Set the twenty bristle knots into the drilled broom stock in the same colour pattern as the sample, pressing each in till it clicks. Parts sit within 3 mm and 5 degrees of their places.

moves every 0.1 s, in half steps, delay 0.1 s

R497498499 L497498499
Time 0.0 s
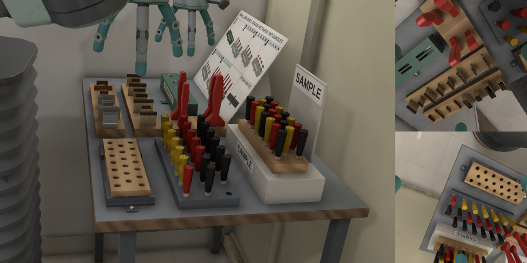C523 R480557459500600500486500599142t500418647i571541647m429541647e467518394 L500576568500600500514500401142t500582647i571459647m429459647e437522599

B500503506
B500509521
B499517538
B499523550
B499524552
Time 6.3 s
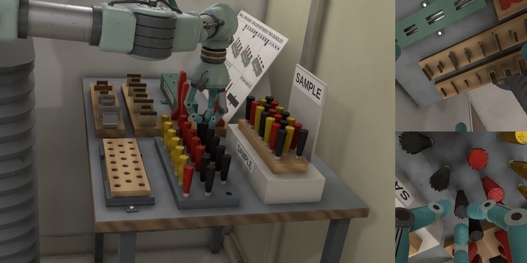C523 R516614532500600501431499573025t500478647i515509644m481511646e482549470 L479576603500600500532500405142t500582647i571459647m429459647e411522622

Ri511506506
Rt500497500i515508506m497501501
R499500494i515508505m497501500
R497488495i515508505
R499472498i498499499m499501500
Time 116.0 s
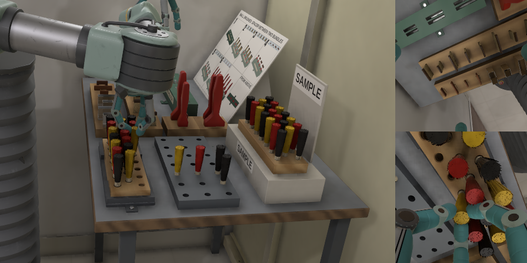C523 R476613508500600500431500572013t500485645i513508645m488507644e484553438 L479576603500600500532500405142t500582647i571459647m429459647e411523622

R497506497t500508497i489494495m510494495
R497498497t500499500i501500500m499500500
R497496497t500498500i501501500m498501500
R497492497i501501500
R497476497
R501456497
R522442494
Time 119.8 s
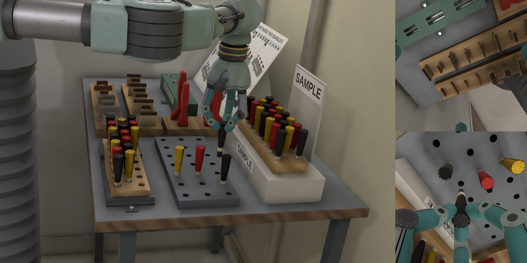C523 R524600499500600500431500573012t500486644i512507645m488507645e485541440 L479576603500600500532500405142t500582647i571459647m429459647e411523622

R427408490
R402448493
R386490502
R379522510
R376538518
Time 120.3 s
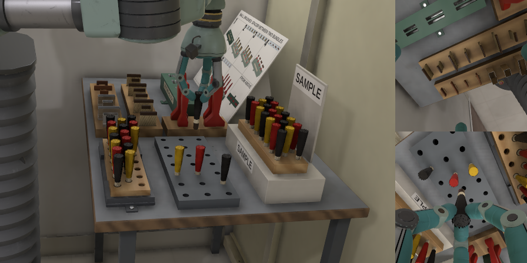C523 R507587498501600500431501573012t500486644i512507645m488507645e483531432 L479576603500600500532500405142t500582647i571459647m429459647e411523622

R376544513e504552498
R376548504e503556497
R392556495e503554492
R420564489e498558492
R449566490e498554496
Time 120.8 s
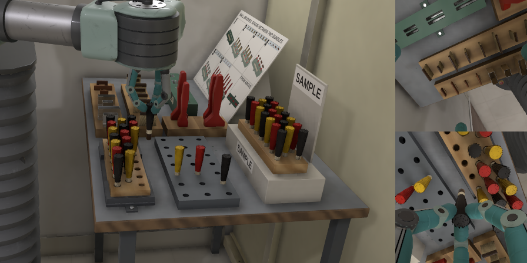C523 R482598500501600500431501573012t500486644i512507645m488507645e484541430 L479576603500600500532500405142t500582647i571459647m429459647e411523622

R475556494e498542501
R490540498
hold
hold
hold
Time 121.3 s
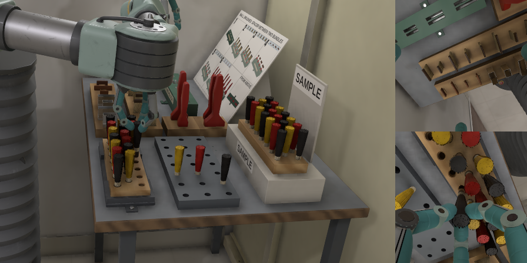C523 R478607499500600500431500573012t500486644i512507645m488507645e483549429 L479576603500600500532500405142t500582647i571459647m429459647e411523622

hold
R498504496
R497510495
R496516495
R497520497
R497524499
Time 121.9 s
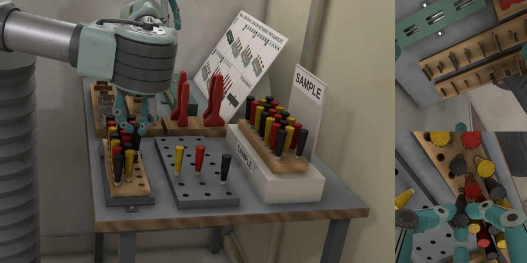C523 R478609499500600500431500573012t500486644i512507645m488507645e483550429 L479576603500600500532500405142t500582647i571459647m429459647e411523622

R498526501
R498524501
R497522499
hold
hold
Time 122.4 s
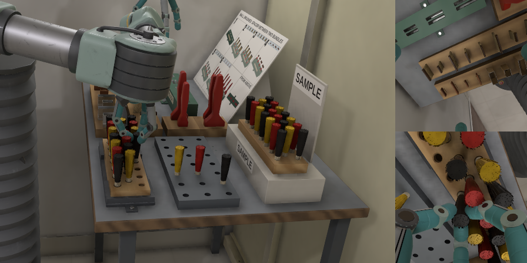C523 R478614499500600500431500573012t500486644i512507644m488507645e483553429 L479576603500600500532500405142t500582647i571459647m429459647e411523622

Rt500528481
Ri467480470m534480469
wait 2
R499512498
R499514498
hold
R497514497
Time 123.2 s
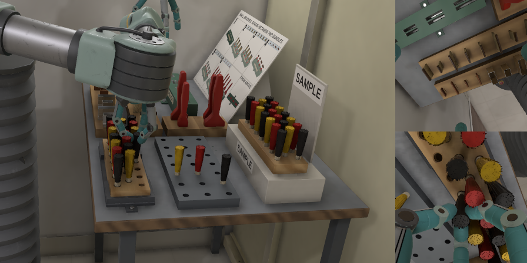C523 R478614499500600500431500573012t500486644i512507644m488507644e483554429 L479576603500600500532500405142t500582647i571459647m429459647e411523622

hold
Ri466480469m535480468
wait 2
R497506497t500515492i480489487m520489487
R497500497t500501500i499500500m501500500
R497496497t500499500i501501500m499500500
R497492497t500498500i502501500m499501500
R497478497
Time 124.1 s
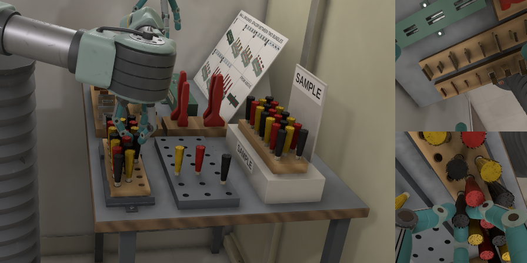C523 R478614499500600500431500573015t500484645i513508645m486508645e483554429 L479576603500600500532500405142t500582647i571459647m429459647e411523622

R499458498
R514438496
R532430492i499499499m501499499
R561450485t500499500i501500500m498501500
R585478478t500498501i502501501m497501501
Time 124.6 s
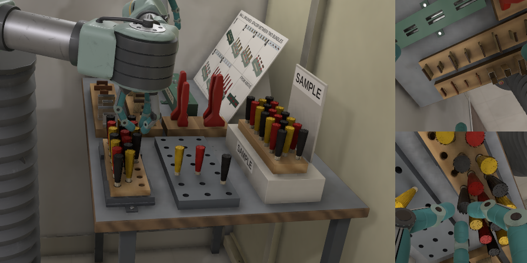C523 R480606499500600500431500572018t500483645i515508645m486508645e483548429 L479576603500600500532500405142t500582647i571459647m429459647e411523622

R598506474t500497502i503502502m496502502
R598524474t500497502
R577542480i502501501
R549554486
R523552494t500499500i501501500
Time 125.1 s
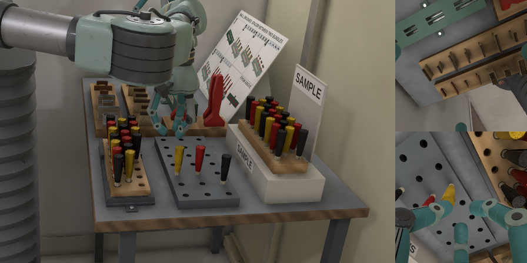C523 R500608494499600500431500573025t500480647i518510646m482510647e483548426 L479576603500600500532500405142t500582647i571459647m429459647e411523622

R507542497
R501524497
hold
hold
hold
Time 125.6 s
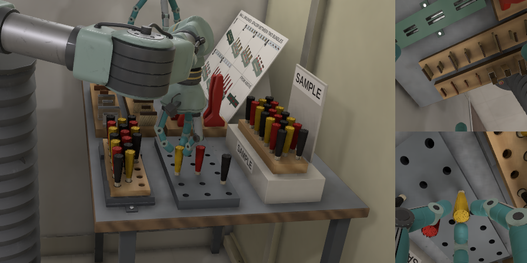C523 R502615493500600500431500573026t500479647i518511646m482510647e483551426 L479576603500600500532500405142t500582647i571459647m429459647e411523622

Rt500504500i497498500m504498500
Rt500505500i496498500
Rt500505500i496498500m505497500
Rt500502500i498499500m501499500
Rt500510495i488493493m513493493
Rt500519489i476486484m524486483
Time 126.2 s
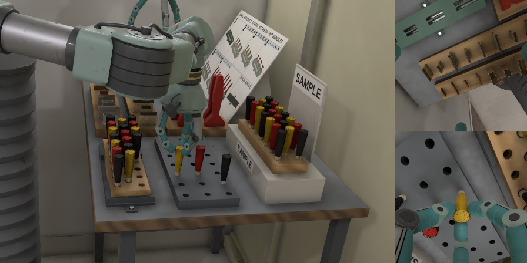C523 R502615493500600500431500573017t500484646i515509646m486508647e483551426 L479576603500600500532500405142t500582647i571459647m429459647e411523622

R498494501t500521487i474485481m527485480
R498480501t500519489i475486483m525486482
R497460499t500520488i474484481m526485481
R493436499t500521487i472483479m527484479
R481422498t500522487i472483478m528484479
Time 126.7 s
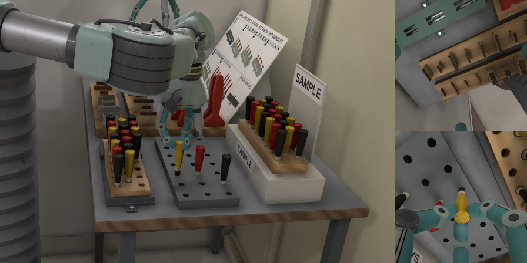C523 R502612494500600500431500573014t500486645i514508645m488507645e483550426 L479576603500600500532500405142t500582647i571459647m429459647e411523622

R455424494
R430440491
R408464487
R399486487
R413516488
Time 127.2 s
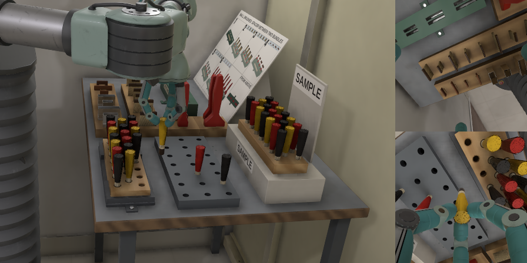C523 R488599492501600500431500573014t500486645i514508645m488507645e482543422 L479576603500600500532500405142t500582647i571459647m429459647e411523622

R437536492
R464544494
R483538497
R495522498
hold
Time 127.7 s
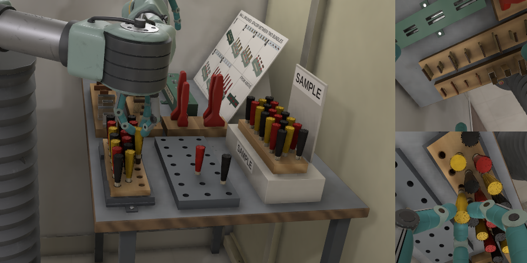C523 R480607491500600500431500572014t500486645i514508645m488507645e481548421 L479576603500600500532500405142t500582647i571459647m429459647e411523622

Rm528486479
R497498499
hold
hold
R500504500
R500510500
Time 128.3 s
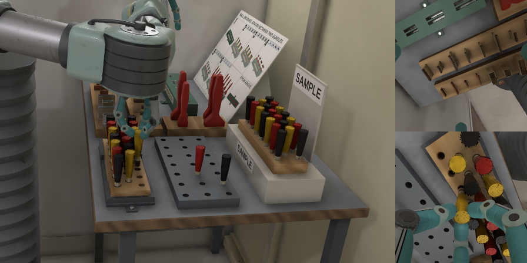C523 R480607491500600500431500573014t500486645i514508645m488507645e481549421 L479576603500600500532500405142t500582647i571459647m429459647e411523622

R500518500
R497522499
R497524499
R497524499
R497524499
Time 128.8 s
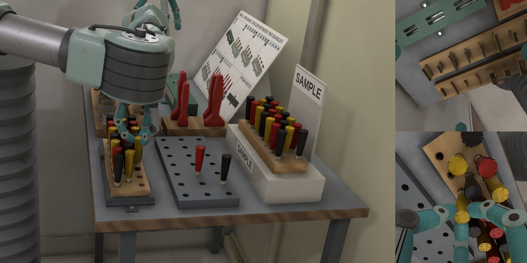C523 R480612491500600500431500573014t500486645i514508645m488507645e481552421 L479576603500600500532500405142t500582647i571459647m429459647e411523622

R497520499
R497518499i471483478
Rt500523486m529485478
Rt500524485i470483477m529483476
hold
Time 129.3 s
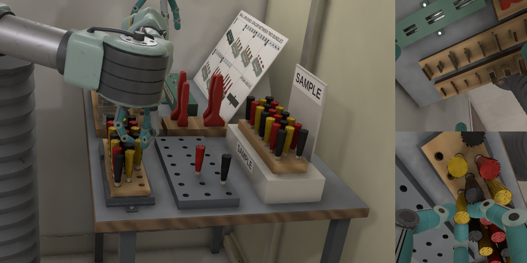C523 R480613491500600500431500573013t500486645i514508645m488507645e481552421 L479576603500600500532500405142t500582647i571459647m429459647e411523622

hold
Ri469482476m530483476
R497510499t500513493i483490490m517490490
R497502499t500501500i499500500m501500500
R497498499t500499500i501501500m499501500
R497496497t500498500i502501500m498501500
R497484497i501501500
R497462499
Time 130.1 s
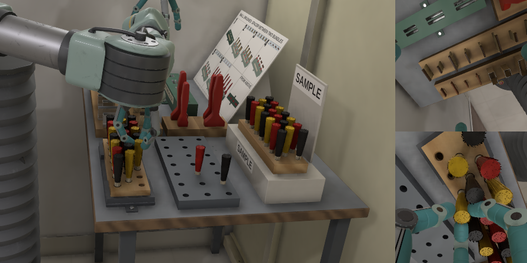C523 R480613491500600500431500572018t500483645i516509645m486508645e481552421 L479576603500600500532500405142t500582647i571459647m429459647e411523622

R516446501
R547442507
R583454512t500498500m498502500
R610470518t500497501i501501501m497502501
R624488520t500497501m496502501
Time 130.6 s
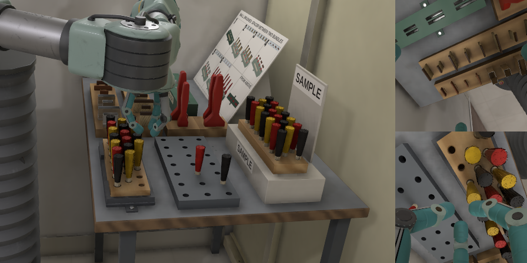C523 R486604492500600500431500573020t500482645i517509645m486508645e482546422 L479576603500600500532500405142t500582647i571459647m429459647e411523622

R628504520t500498501
R611524515m498501501
R578550510i501501500
R542562505t500499500
R516560501
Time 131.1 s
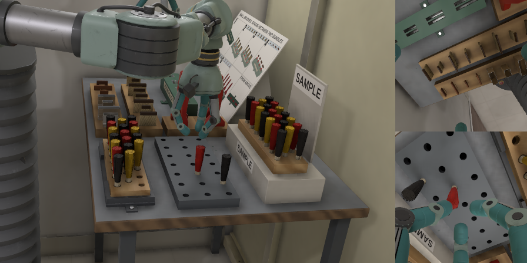C523 R512608496499600500431500573026t500479646i518510646m481510647e484547432 L479576603500600500532500405142t500582647i571459647m429459647e411523622

R504540500
hold
R497506499
hold
hold
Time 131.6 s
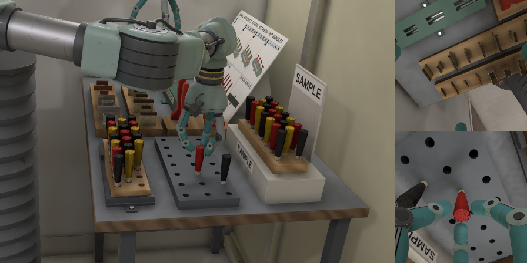C523 R513615497500600500431500573027t500479646i519511646m481510647e484550432 L479576603500600500532500405142t500582647i571459647m429459647e411523622

hold
Rt500504500i496498500m505498500
hold
Rt500504500i496498500m505497500
Rt500504500i496498500m503498500
Rt500511495i486491492m515491491
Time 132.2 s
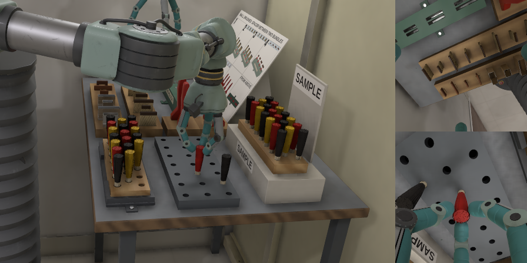C523 R513615497500600500431500573019t500482646i516509646m485509647e484550432 L479576603500600500532500405142t500582647i571459647m429459647e411523622

Rt500522487i473484480m528484479
R499486498t500525484i470482475m531482474
R499466498t500522487i473484479m527484479
R491440495t500518489i476485483m523486483
R478418490t500514493i482488488m518489489
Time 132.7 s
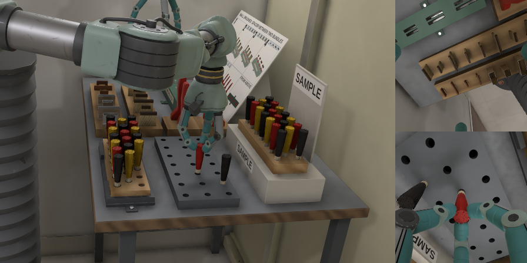C523 R513613496500600500431500573014t500485645i513509645m488507645e484548432 L479576603500600500532500405142t500582647i571459647m429459647e411523622

R451422481
R420448466t500515492i481487487m519490488
R395478454
R381496447t500518490i478486485m522488485
R383508448t500520488i476485482m524486482
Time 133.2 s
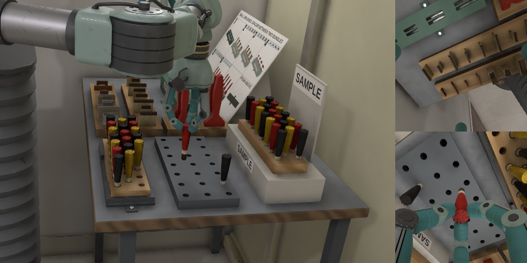C523 R500601491501600500431501573014t500484646i513508645m488507645e482543421 L479576603500600500532500405142t500582647i571459647m429459647e411523622

R396516456t500522487i473483480m527485480
R420522466
R451528481t500520489i476484482m524487483
R478524490t500515492i481487487m519490488
R491516495
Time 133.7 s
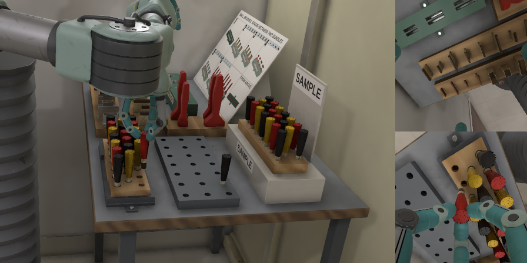C523 R482605483501600500431500573014t500485645i513508645m488507645e479546413 L479576603500600500532500405142t500582647i571459647m429459647e411523622

hold
hold
hold
R497502499
R497508499
R497516499
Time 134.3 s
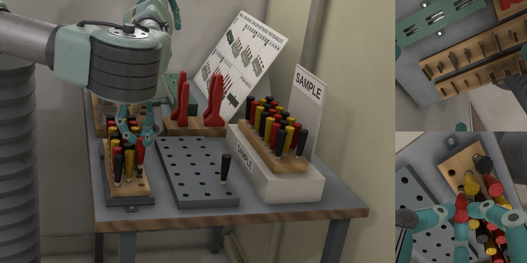C523 R482607483500600500431500573014t500484645i514508646m488507645e479548413 L479576603500600500532500405142t500582647i571459647m429459647e411523622

R497522499
R497526499t500516491i480486486m519489488
R498526501
R500524500
R498520501
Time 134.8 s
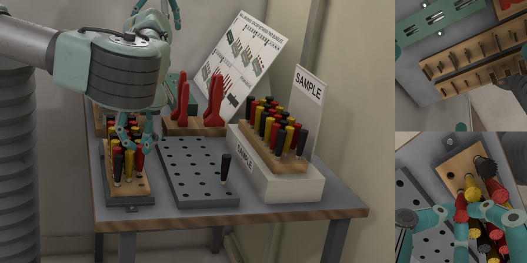C523 R482613483500600500431500573014t500484645i514507645m488507645e478551413 L479576603500600500532500405142t500582647i571459647m429459647e411523622

R497518499t500520489i476485483m523488484
Rt500524486i472483479m527485480
Rt500527482i467482473m532482472
Rt500528482i467482472
Rm532481471
